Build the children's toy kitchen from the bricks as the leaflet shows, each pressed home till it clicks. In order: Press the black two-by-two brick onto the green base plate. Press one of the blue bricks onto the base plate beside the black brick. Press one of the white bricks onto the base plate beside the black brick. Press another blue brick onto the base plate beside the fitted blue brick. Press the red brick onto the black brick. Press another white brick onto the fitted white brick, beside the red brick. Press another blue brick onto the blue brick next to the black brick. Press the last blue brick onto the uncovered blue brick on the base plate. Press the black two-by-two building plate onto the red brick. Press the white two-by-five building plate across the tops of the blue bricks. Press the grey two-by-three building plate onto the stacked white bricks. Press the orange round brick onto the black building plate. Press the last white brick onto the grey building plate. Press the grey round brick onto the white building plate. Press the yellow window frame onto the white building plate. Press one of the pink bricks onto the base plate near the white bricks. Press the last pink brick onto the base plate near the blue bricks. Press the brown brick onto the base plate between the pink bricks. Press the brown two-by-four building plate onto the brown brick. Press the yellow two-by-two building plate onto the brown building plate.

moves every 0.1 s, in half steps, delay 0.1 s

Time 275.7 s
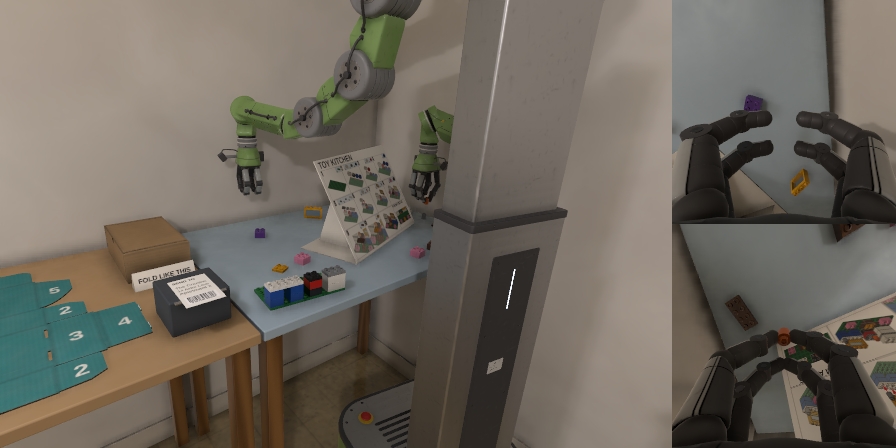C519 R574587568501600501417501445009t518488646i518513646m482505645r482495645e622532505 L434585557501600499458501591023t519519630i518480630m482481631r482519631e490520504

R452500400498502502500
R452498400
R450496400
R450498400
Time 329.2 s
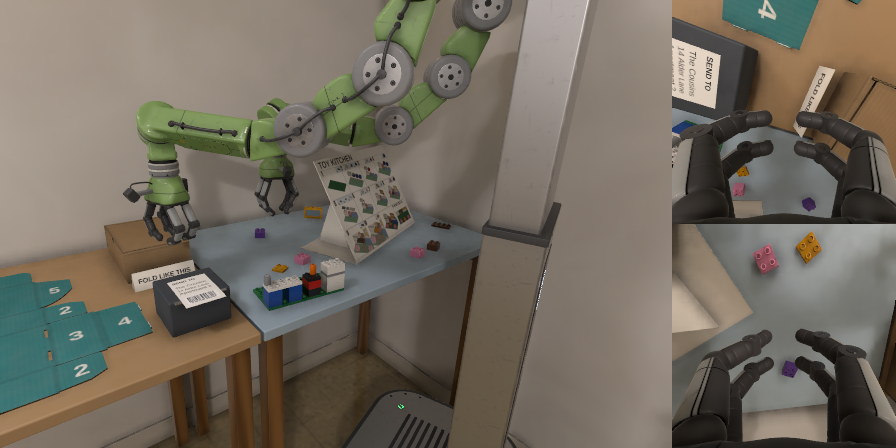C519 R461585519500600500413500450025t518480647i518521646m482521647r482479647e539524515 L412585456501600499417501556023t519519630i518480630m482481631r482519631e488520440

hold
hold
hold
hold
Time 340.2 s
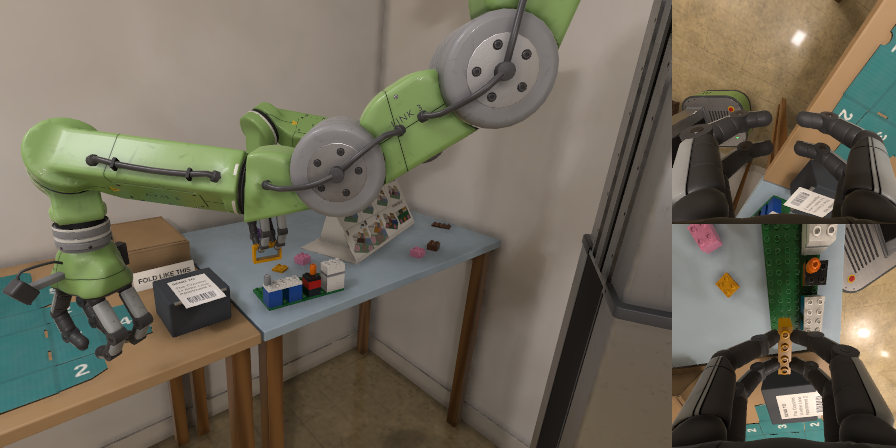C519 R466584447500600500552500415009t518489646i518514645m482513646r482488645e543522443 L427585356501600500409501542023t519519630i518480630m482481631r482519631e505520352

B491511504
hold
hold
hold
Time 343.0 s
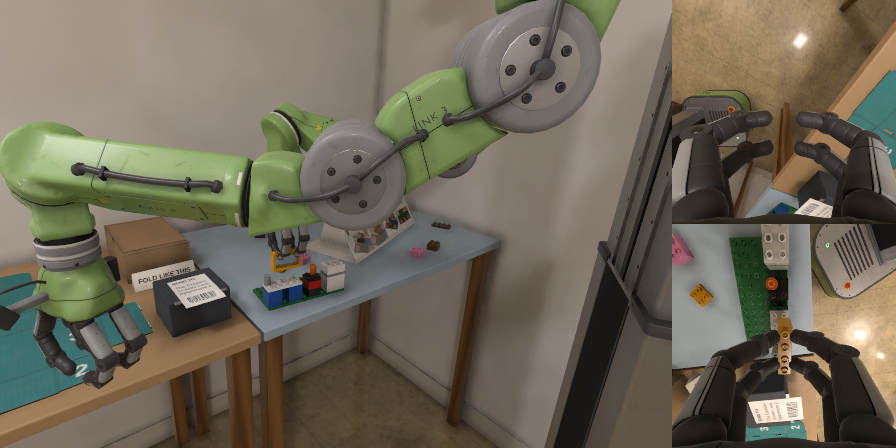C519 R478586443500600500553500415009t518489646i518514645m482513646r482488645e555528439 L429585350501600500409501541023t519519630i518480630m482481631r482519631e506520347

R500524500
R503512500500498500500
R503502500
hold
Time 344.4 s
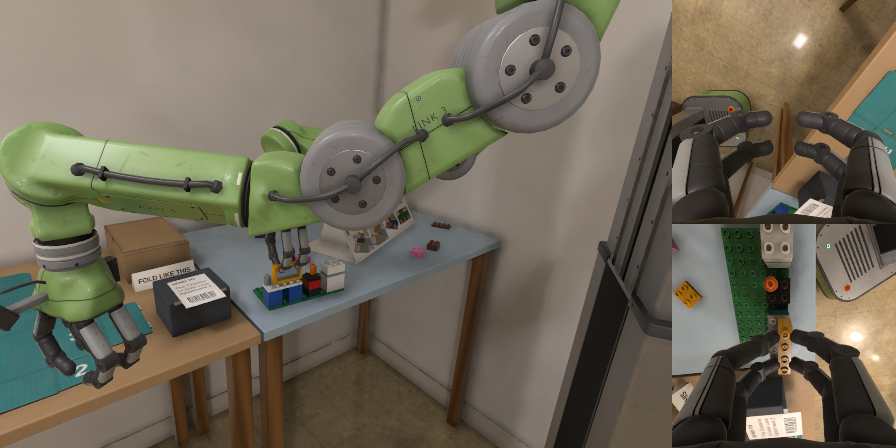C519 R477591444501600498556498417009t518489646i518514645m482513646r482488645e554528439 L429585350501600500409501541023t519519630i518480630m482481631r482519631e506520347

R504504499
R503506500
hold
hold
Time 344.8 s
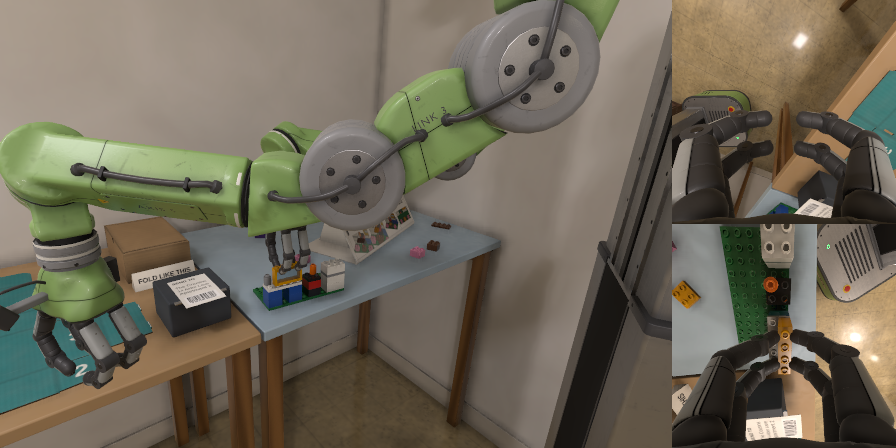C519 R477592444501600498556498417009t518489646i518514645m482513646r482488645e554528439 L429585350501600500409501541023t519519630i518480630m482481631r482519631e506520347

R501500502
R500500500
R502502499
R504502499
R506502500
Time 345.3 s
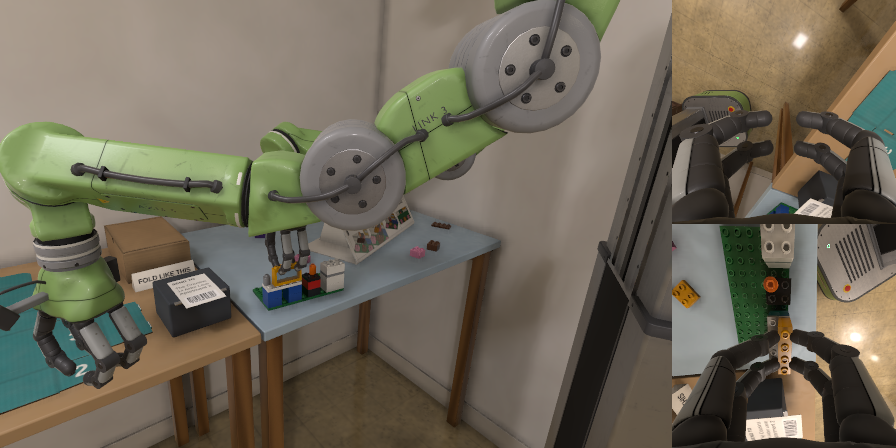C519 R477592443501600498556498417009t518489646i518514645m482513646r482488645e554528439 L429585350501600500409501541023t519519630i518480630m482481631r482519631e506520347

R505502503
R504508502
R503514500
R503518500
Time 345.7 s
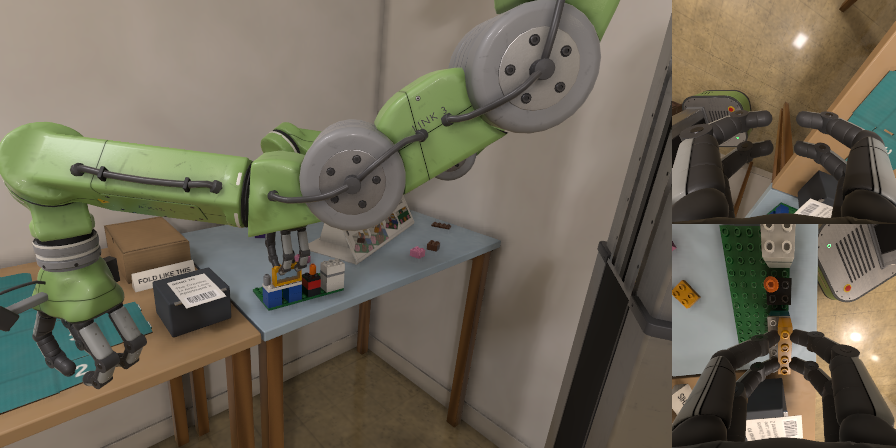C519 R477592444501600498556498417009t518489646i518514645m482513646r482488645e554528439 L429585350501600500409501541023t519519630i518480630m482481631r482519631e506520347

R503518500
R504518502
hold
hold
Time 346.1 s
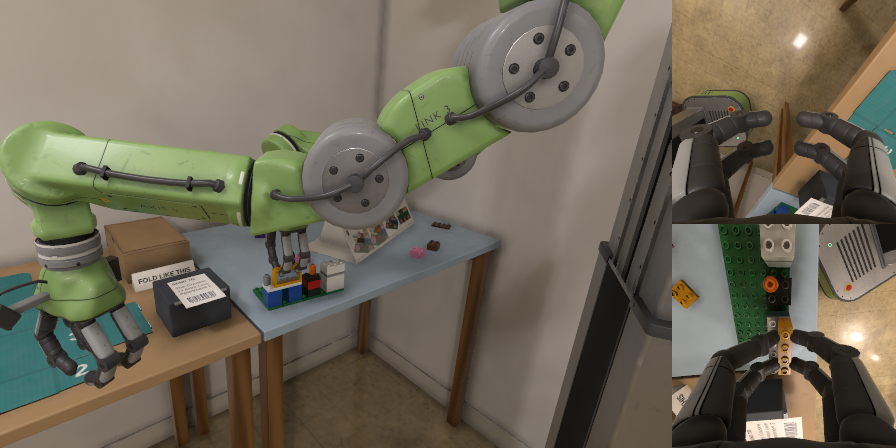C519 R477593444500600498556498417009t518489645i518514645m482513646r482488645e554528439 L430585350501600500409501541023t519519630i518480630m482481631r482519631e506520347

R504508502t500514493i500479491m500479490r500520490
R503500500t500499500i500499500m500499500r500501500
R503500500i500501500m500501500r500499500
Rt500499500i500501500m500501500r500499500
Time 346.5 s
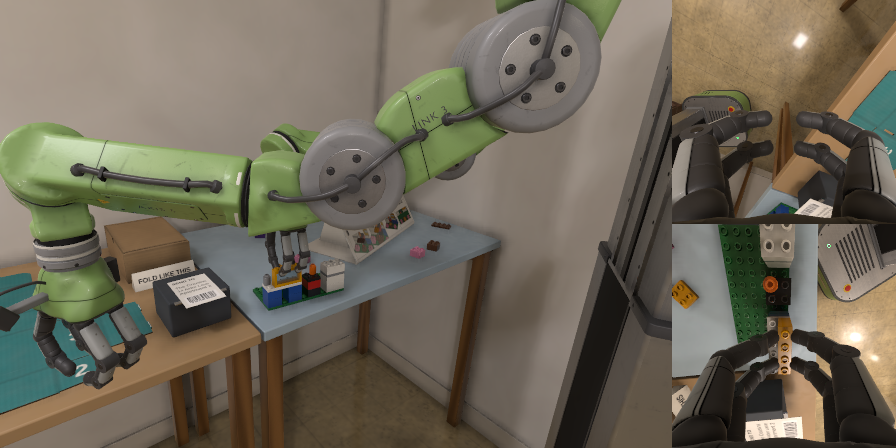C519 R477593444501600498556498417012t518487646i518516646m482514646r482486646e554528439 L429585351501600500409501541023t519519630i518480630m482481631r482519631e506520347

Rt500499500i500501500m500501500r500499500
Rt500498500i500501500m500501500r500498500
hold
hold
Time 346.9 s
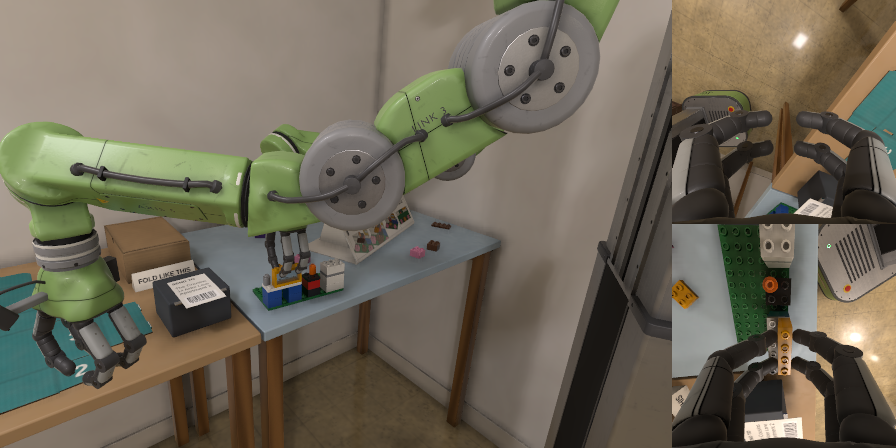C519 R477593443501600498556498417016t518486646i518517646m482516646r482484646e554528439 L429585350501600500409501541023t519519630i518480630m482481631r482519631e506520347

R501490502i500499500
R501478502t500497500i500501500m500502500r500498500
R505458503500502500500t500490500i500507500m500509500r500492500
R513446510500504500500t500487500i500511500m500512500r500488500
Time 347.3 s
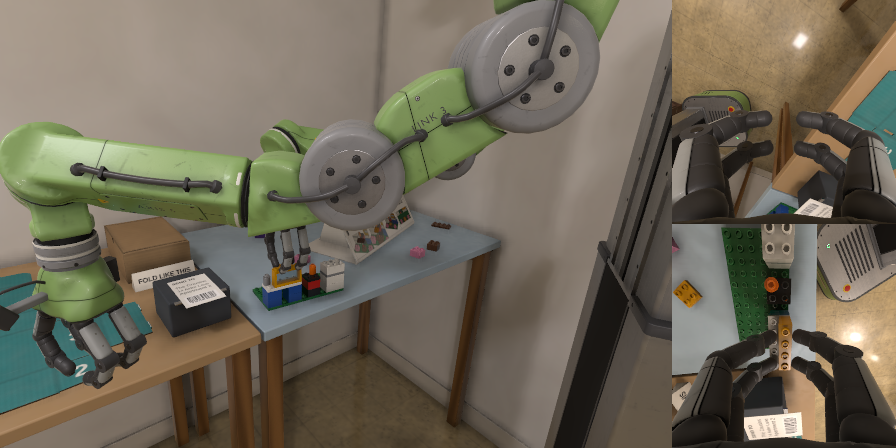C519 R478589444501600498555498417021t518482646i518519646m482518646r482482646e554528439 L429585350501600500409501541023t519519630i518480630m482481631r482519631e506520347

R533452532500514500500t500490501i500510501
R557468557500526500500
R573488572500536500500m500503500
R581506578500538500500t500499500r500499501
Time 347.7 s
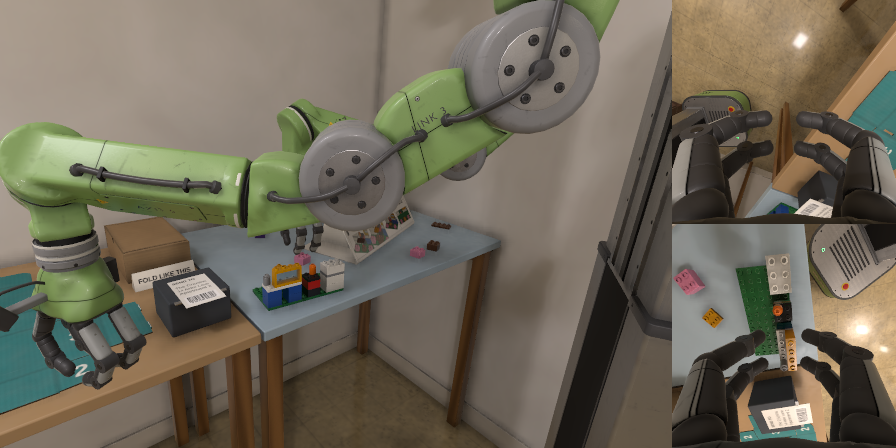C519 R488581454500600498540498408040t518472647i518528647m482528646r482472646e563529442 L429585350501600500409501541023t519519630i518480630m482481631r482519631e506520347

R582516580502538499500
R581518578502538499500
R581518576502538499500
R582518574502538499500
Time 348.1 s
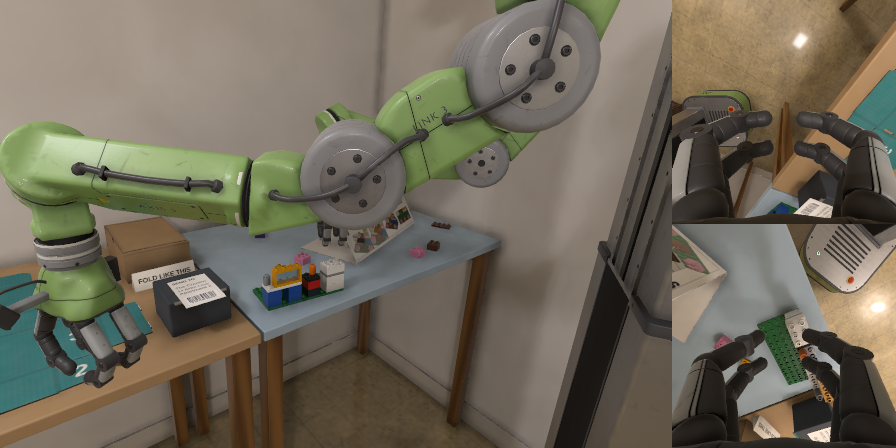C519 R505585471499600498513498401041t518471647i518528647m482529646r482471647e576532443 L429585351501600500409501541023t519519630i518480630m482481631r482519631e506520347

R585520575502538499500
R587520573502538499500
R584520576502540499500
R578520578502538499500
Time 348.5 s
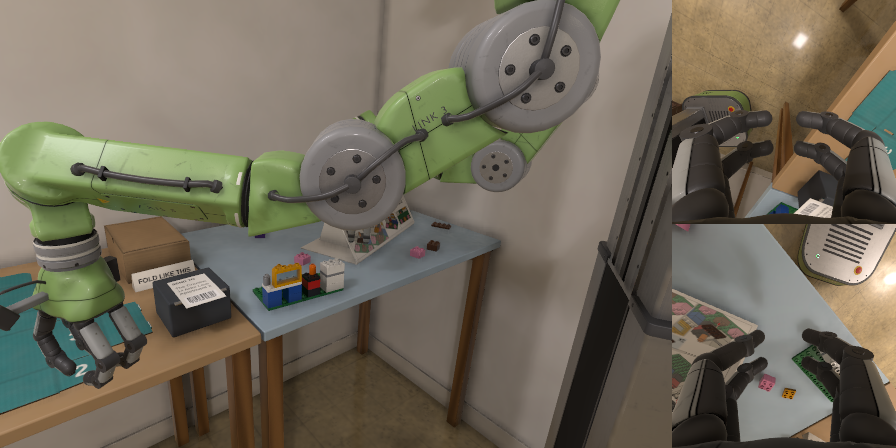C519 R520588485499600498488498401041t518471647i518528647m482529646r482471647e583534442 L429585350501600500409501541023t519519630i518480630m482481631r482519631e506520347

R578522578502538499500
R579522577503538497500
R585520575503538497500
R589520566502538499500
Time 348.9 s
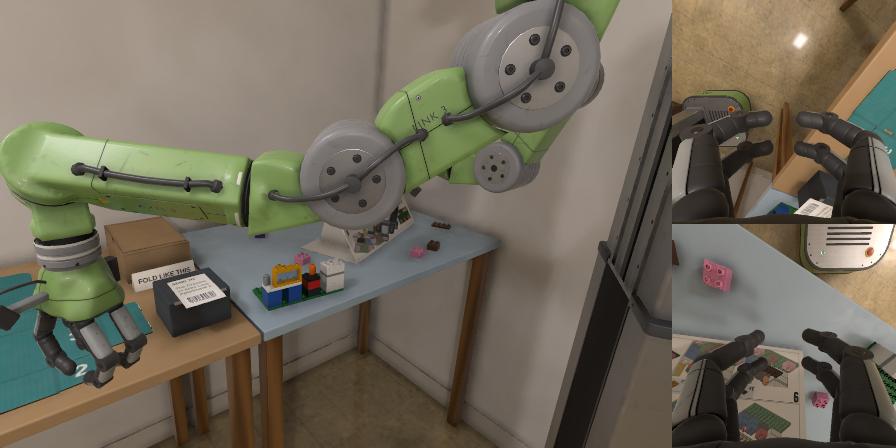C519 R537593502499600499460499408041t518471647i518528647m482529646r482471647e585535442 L429585351501600500409501541023t519519630i518480630m482481631r482519631e506520347

R586520558502536499500
R583518550502534499500
R569518541502528499500
R554518533503520497500
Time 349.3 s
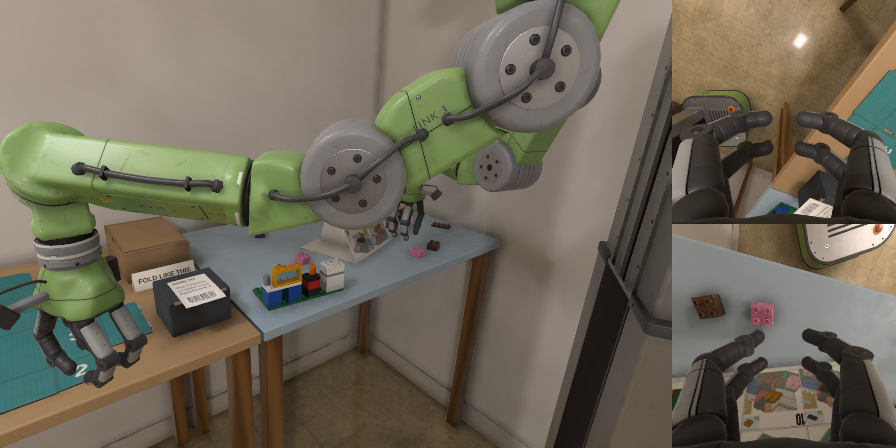C519 R555597514499600499438499422041t518471647i518528647m482529646r482471647e586535444 L429585351501600500409501541023t519519630i518480630m482481631r482519631e506520347

R535516520500514497500
R522514510500508497500
R512508505502504499500
R506504500
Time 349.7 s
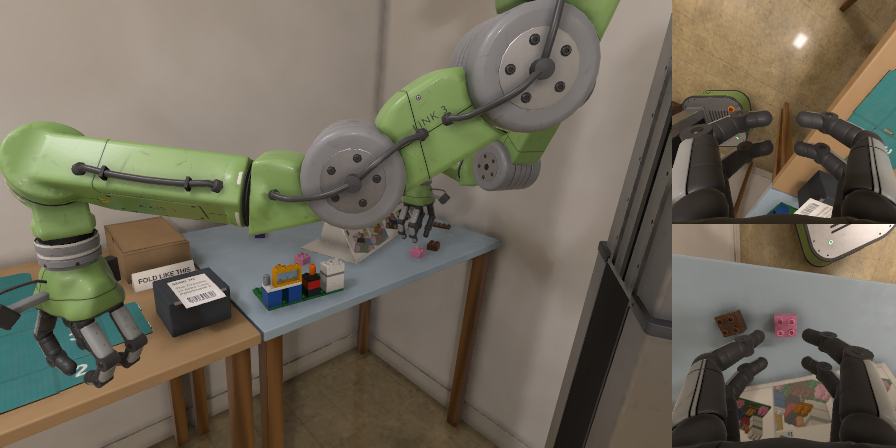C519 R562601518500600500431500428041t518471647i518528647m482529646r482471647e587535446 L429585351501600500409501541023t519519630i518480630m482481631r482519631e506520347

hold
hold
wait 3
R500500500
hold
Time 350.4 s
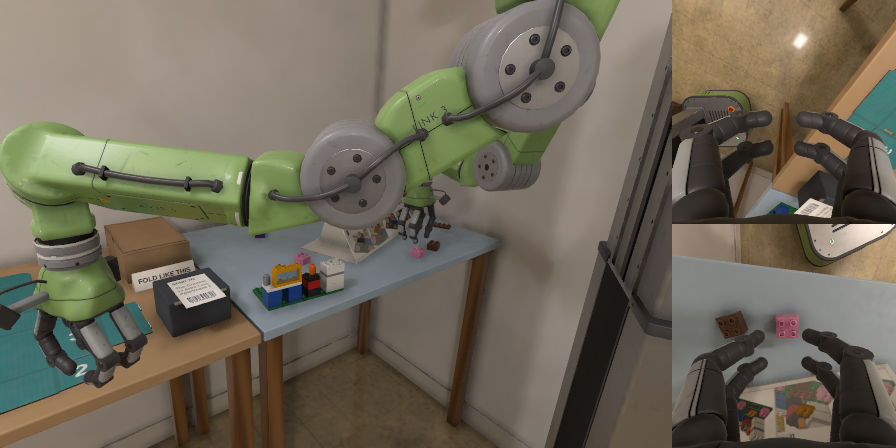C519 R561601518500600500431500428041t518471647i518528647m482529646r482471647e587536445 L429585351501600500409501541023t519519630i518480630m482481631r482519631e506520347

hold
R502500499
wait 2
R500504497
R497510497
R496518495500498500500
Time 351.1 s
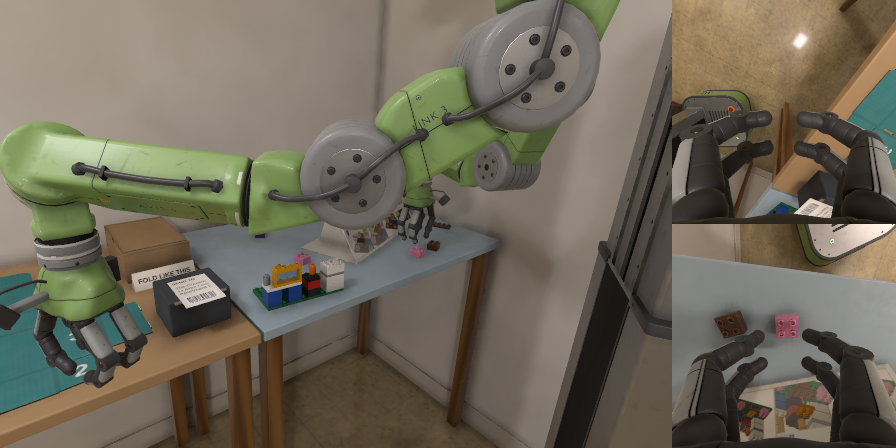C519 R561601518500600500431500428041t518471647i518528647m482529646r482471647e587536445 L429585351501600500409501541023t519519630i518480630m482481631r482519631e506520347

R496526495
R497530497
R499528498
R502520499
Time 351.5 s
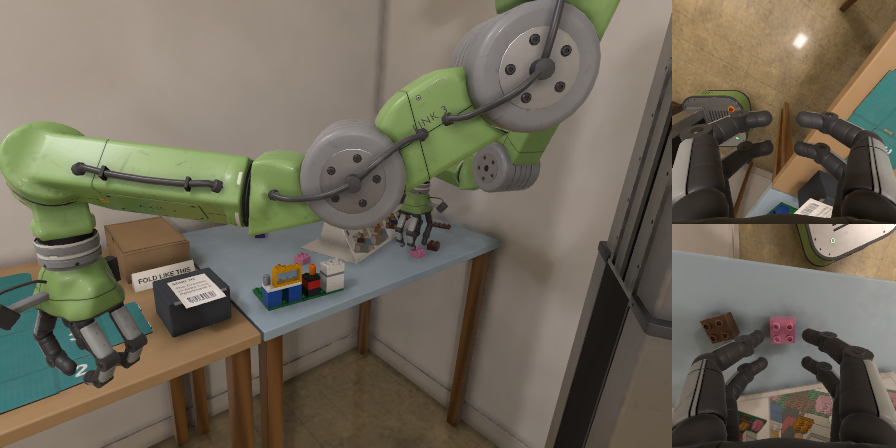C519 R560607518500600500431500427041t518471647i518528647m482529646r482471647e586536446 L429585351501600500409501541023t519519630i518480630m482481631r482519631e506520347

R502512499t500503500i500497500m500498500r500504500
R502506499t500505500i500494500m500495500r500506500
R502504499t500505500
Rt500505500i500494500m500496500r500506500
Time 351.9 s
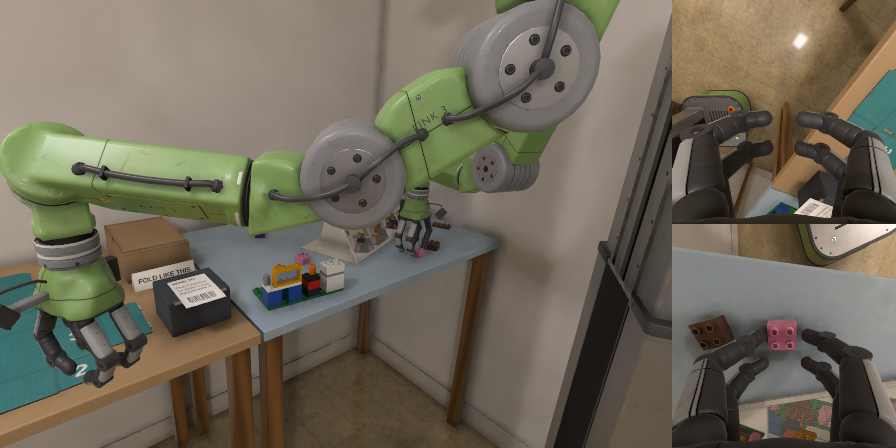C519 R560610517500600500431500427034t518475647i518525647m482526646r482475647e586536446 L429585351501600500409501541023t519519630i518480630m482481631r482519631e506520347

Rt500505500i500494500m500496500r500506500
R501498502t500502500i500498500m500496500r500506500
Rt500499500i500500499m500496501r500506500
Rm500496500r500506499
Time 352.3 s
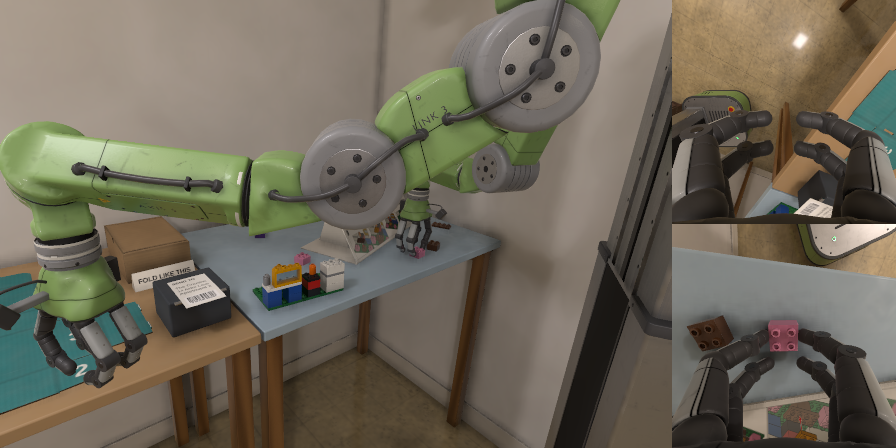C519 R560610517500600500431500427029t518478647i518522647m482522646r482481647e586536446 L429585351501600500409501541023t519519630i518480630m482481631r482519631e506520347

Rm500495500r500506499
Rm500494500r500506500
Rm500495500
Rm500495500r500504500
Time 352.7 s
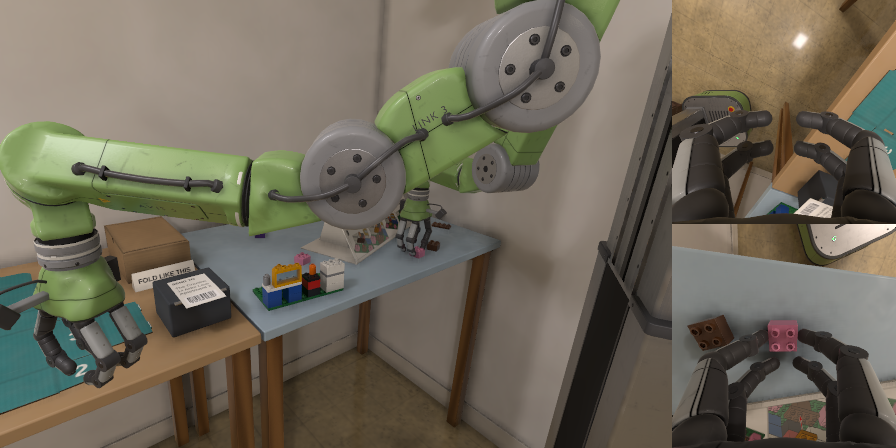C519 R560610518500600500431500427031t518476647i518523646m482516647r482488647e586536446 L429585351501600500409501541023t519519630i518480630m482481631r482519631e506520347

Rm500494500r500505500
Rr500505500
Rm500495500r500505500
Rm500494500
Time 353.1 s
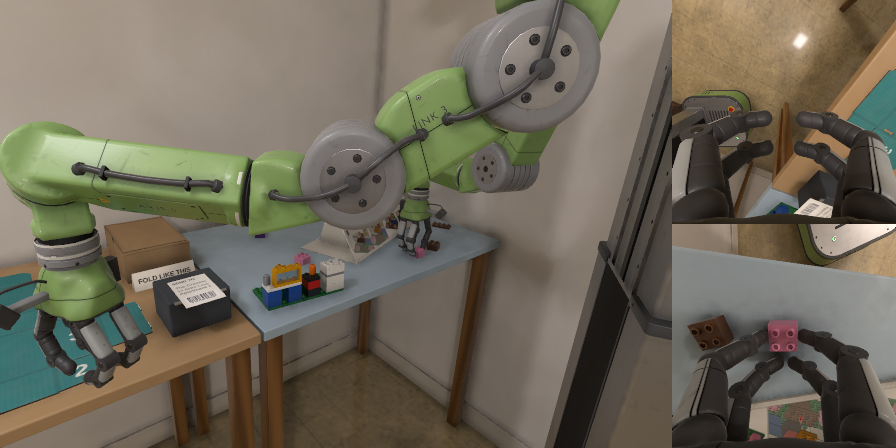C519 R560610518500600500431500427031t518476647i518523646m482510647r482493647e586536446 L429585351501600500409501541023t519519630i518480630m482481631r482519631e506520347

Rm500494500
Rt500512496i500485495m500485492r500515492
R502498499t500523491i500469487m500471482r500530481
R502494499t500530485i500460478m500463471r500539470
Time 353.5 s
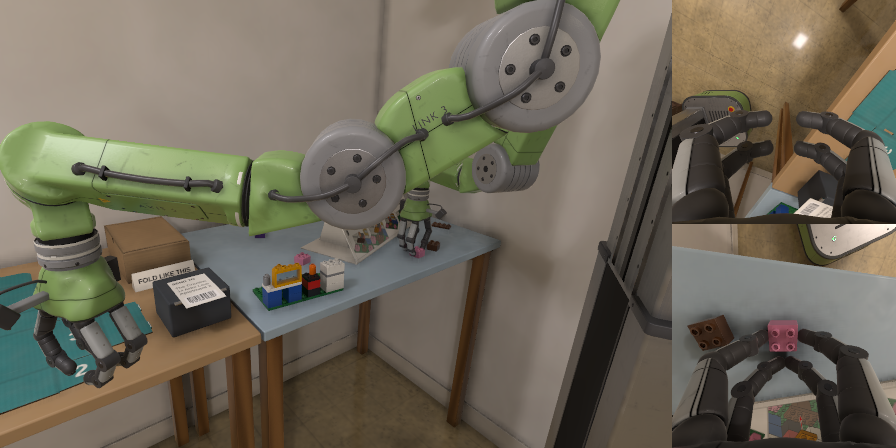C519 R560610518500600500431500427027t518478646i518521646m482506647r482495647e586536446 L429585351501600500409501541023t519519630i518480630m482481631r482519631e506520347

R502488499t500529486r500538471
R502478499m500464473
R502470499
R502468499
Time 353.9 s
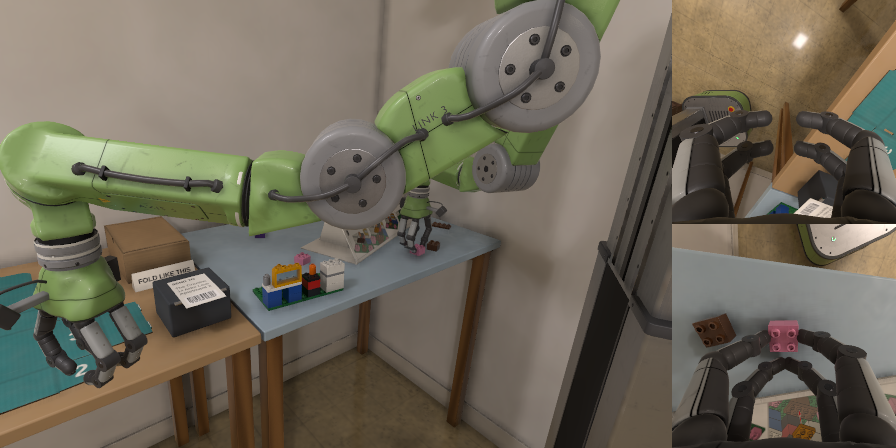C519 R560608518500600500431500427025t518480646i518520646m482505646r482496646e586536445 L429585351501600500409501541023t519519630i518480630m482481631r482519631e506520347

R502468499
R503476500
R503486500
R502494499
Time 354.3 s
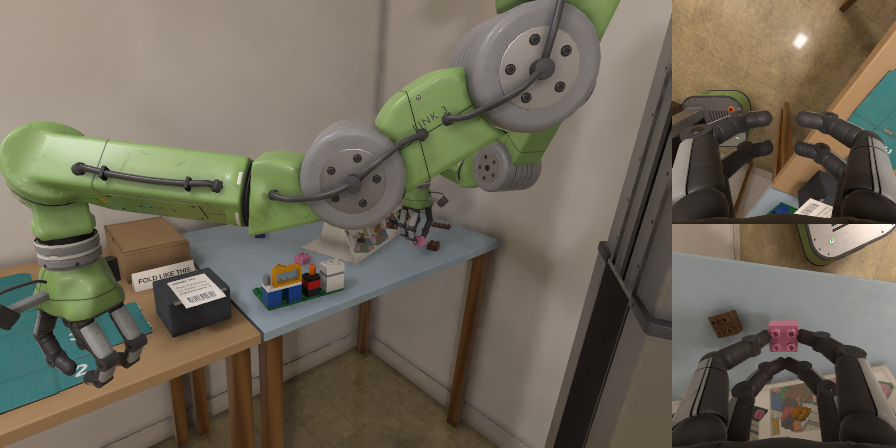C519 R560601518500600500431500427025t518480646i518520646m482505646r482496646e587536445 L429585351501600500409501541023t519519630i518480630m482481631r482519631e506520347

hold
hold
hold
R495500494
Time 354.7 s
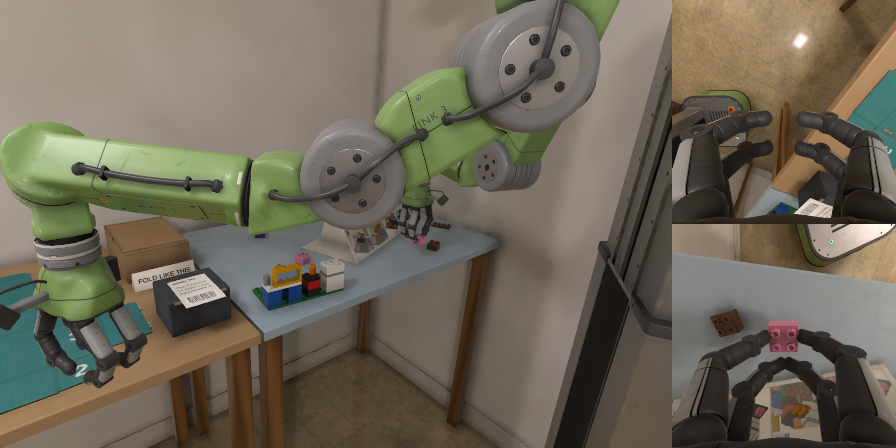C519 R560601518500600500431500427025t518480646i518520646m482505646r482496646e586536445 L429585351501600500409501541023t519519630i518480630m482481631r482519631e506520347

R485500489
R469498479500504500500
R451498471500506500500
R431498462501506502500
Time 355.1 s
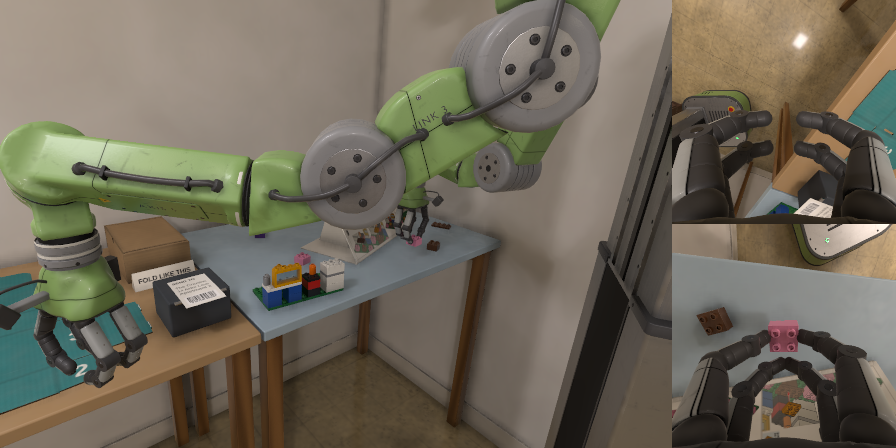C519 R553601513501600500430500429025t518480646i518520646m482505646r482496646e586536444 L429585351501600500409501541023t519519630i518480630m482481631r482519631e506520347

R415498457500508503500
R410498448498510501500
R409498441498510501500
R413498432498510501500
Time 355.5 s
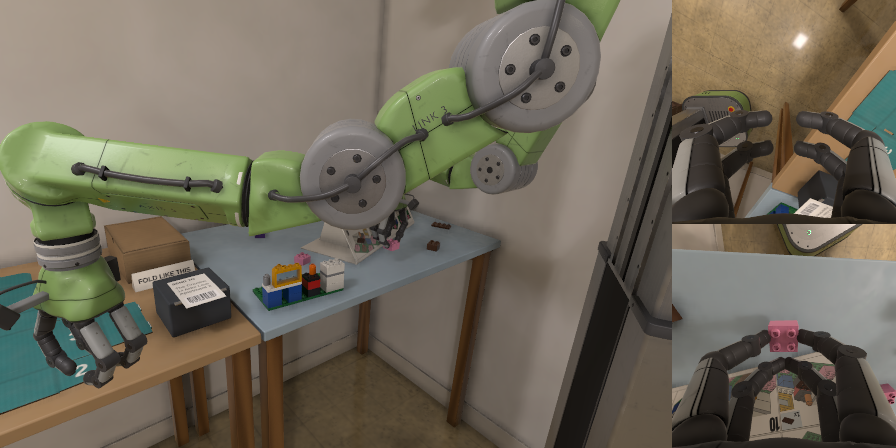C519 R534601502501600500425501434025t518480646i518520646m482505646r482496646e584536443 L429585351501600500409501541023t519519630i518480630m482481631r482519631e506520347

R419498427500510503500
R419498427500510503500
R416496430498510501500
R411496439498510501500
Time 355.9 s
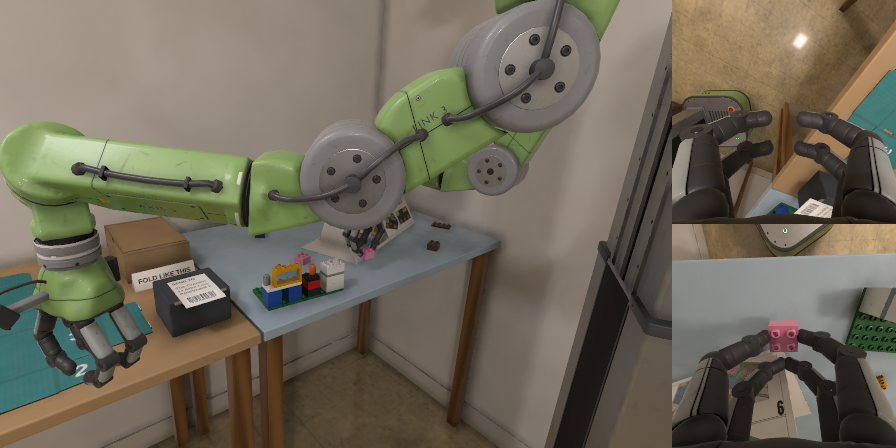C519 R516600487501600500420501440025t518480646i518520646m482505646r482496646e580536443 L429585350501600500409501541023t519519630i518480630m482481631r482519631e506520347

R404498453498510501500
R403500464498508501500
R411502476500508503500
R430512486500506503500
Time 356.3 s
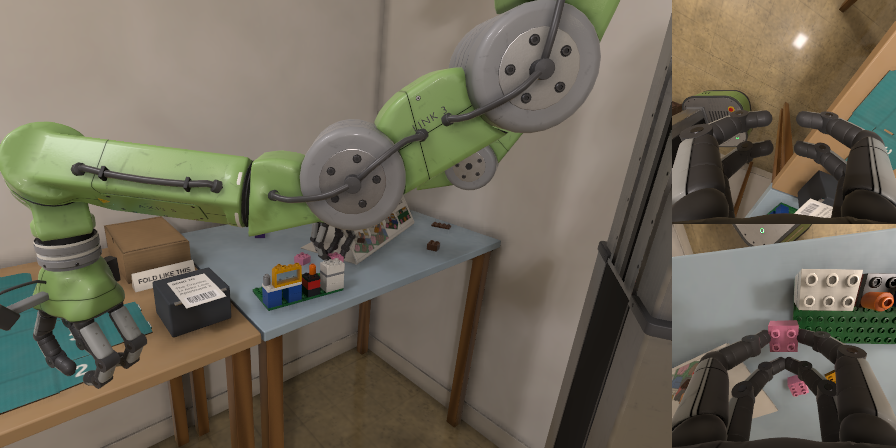C519 R496601478501600501416501445025t518480646i518520646m482505646r482496646e566533447 L429585351501600500409501541023t519519630i518480630m482481631r482519631e506520347

R454524492500504503500
R479526497
R494520500
R500512503
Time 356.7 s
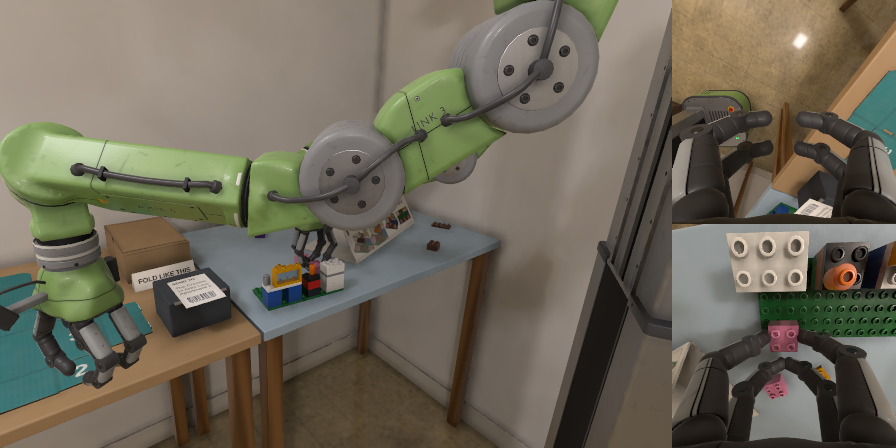C519 R489606477500600501415500447025t518480646i518520646m482505646r482496646e560532449 L429585350501600500409501541023t519519630i518480630m482481631r482519631e506520347

R503506500498500501500
hold
hold
hold
hold
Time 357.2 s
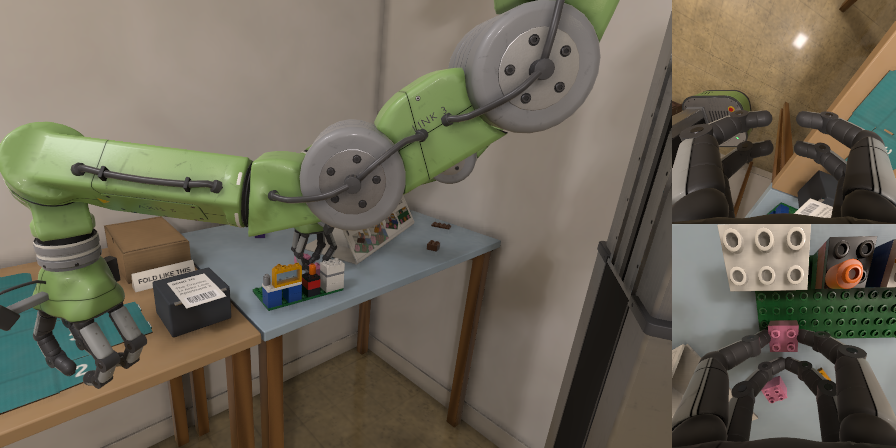C519 R489607477500600500415500447025t518480646i518520646m482505646r482496646e560532449 L429585350501600500409501541023t519519630i518480630m482481631r482519631e506520347

hold
R504498502
hold
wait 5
R500500497502500499500
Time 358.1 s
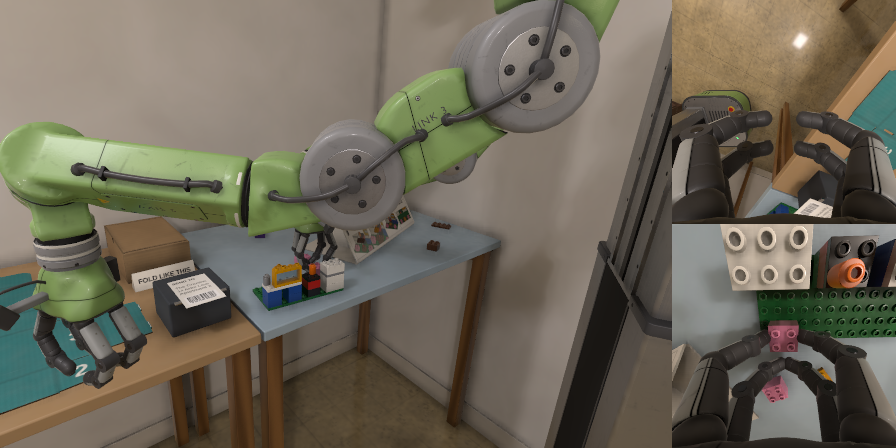C519 R489607477500600500415500447025t518480646i518520646m482505646r482496646e560532449 L429585351501600500409501541023t519519630i518480630m482481631r482519631e506520347

R500502494503500497500
R502502496503500497500
R502502499
R503504500
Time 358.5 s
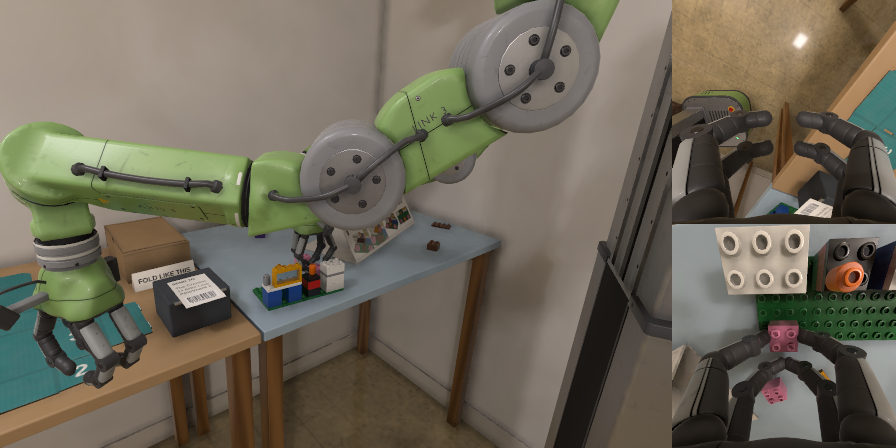C519 R489607477501600502415502447025t518480646i518520646m482505646r482496646e560532448 L429585350501600500409501541023t519519630i518480630m482481631r482519631e506520347

R503506500
R501504502
hold
hold
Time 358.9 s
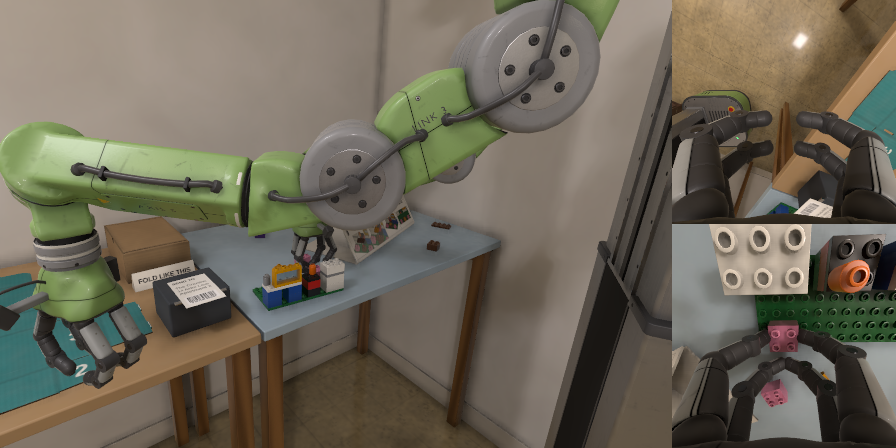C519 R489608477501600502415502447025t518480646i518520646m482505646r482496646e559532449 L429585350501600500409501541023t519519630i518480630m482481631r482519631e506520347

R502500499
hold
R503500497
R503500500
R504502502
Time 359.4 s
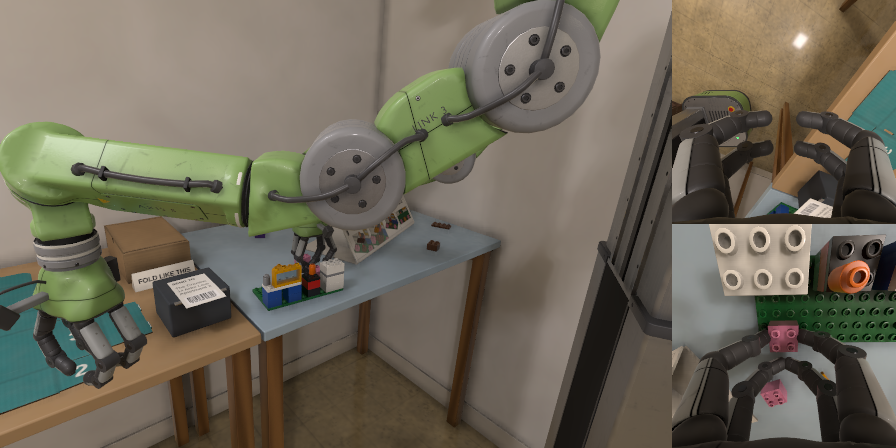C519 R489608477501600502415502447025t518480646i518520646m482505646r482496646e560532448 L429585351501600500409501541023t519519630i518480630m482481631r482519631e506520347

R503508500
R503512500t500527488i500460478
R503516500
R503518500
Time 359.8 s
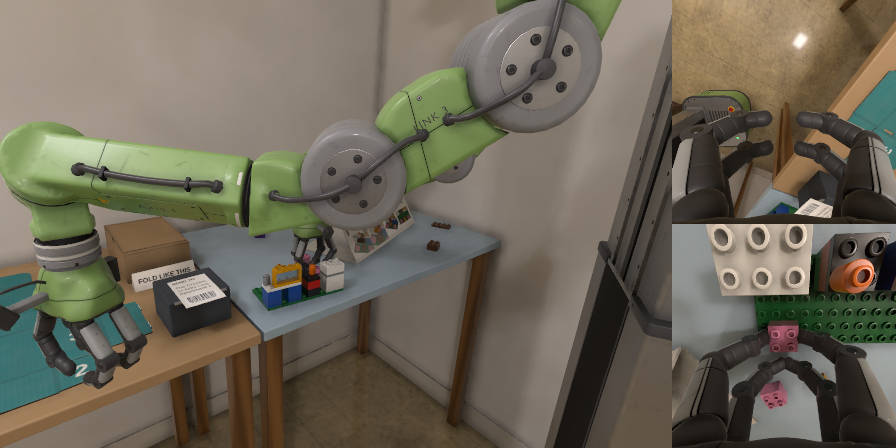C519 R489610477501600501415502447025t519479646i518520645m482505646r482496646e559532449 L429585350501600500409501541023t519519630i518480630m482481631r482519631e506520347

R503516500
R503516500t500528487i500462480
hold
hold
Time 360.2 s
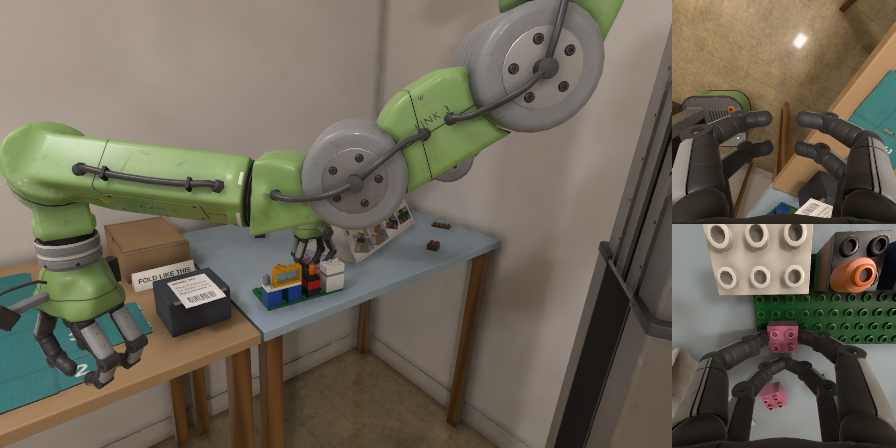C519 R489610477501600501415502447025t519479646i518520645m482505646r482496646e558531449 L429585350501600500409501541023t519519630i518480630m482481631r482519631e506520347

R503506500
R503498500t500522491i500470487m500471482r500530481
R503496500t500508498i500489497m500489495r500511495
R503496500t500499500i500499500m500501500r500499500
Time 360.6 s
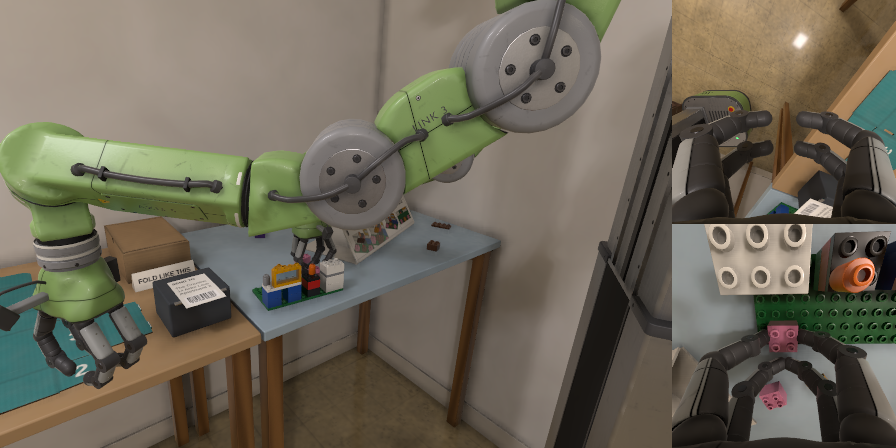C519 R489609477502600501415502447025t519479646i518520645m482506646r482496646e559532449 L429585351501600500409501541023t519519630i518480630m482481631r482519631e506520347

Rt500499500i500501500
Rt500499499i500501499m500501499r500499499
Rt500498499i500501499m500501499r500498499
R500498500t500495500i500505500m500506500r500494500
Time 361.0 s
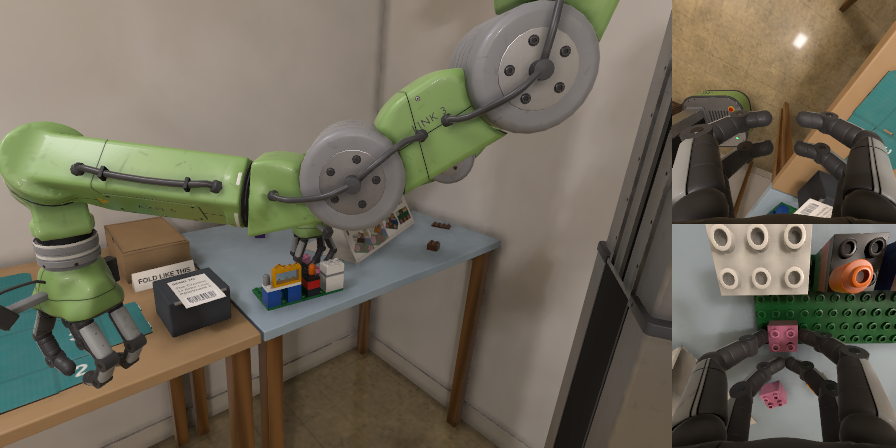C519 R489609477501600502415502447031t519476646i518523645m482508646r482494646e559532449 L429585350501600500409501541023t519519630i518480630m482481631r482519631e506520347

R500498500t500492501i500509501m500514501r500486501
Rt500495501i500507501m500517501r500482501
Rt500498500i500503501
Rt500502500i500499501r500491500
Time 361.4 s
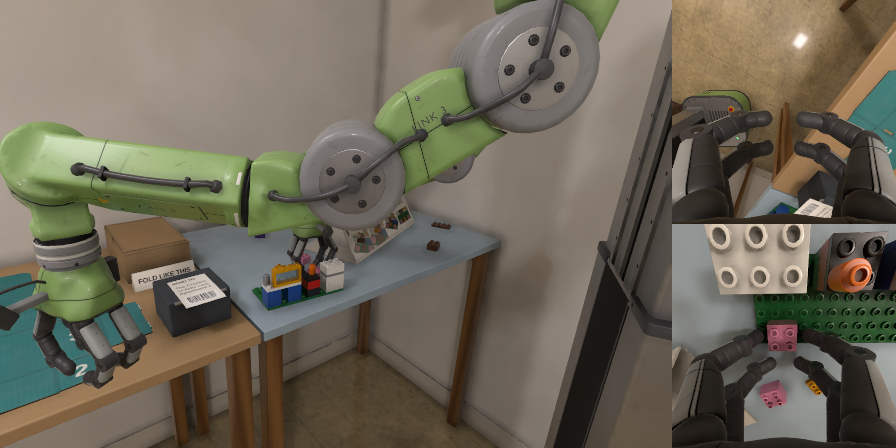C519 R489609477501600502415502447044t519470646i518530646m482523647r482478647e559532449 L429585351501600500409501541023t519519630i518480630m482481631r482519631e506520347

Rt500503500i500497500
Rt500503500i500497500
R503498500t500502500
R503490500
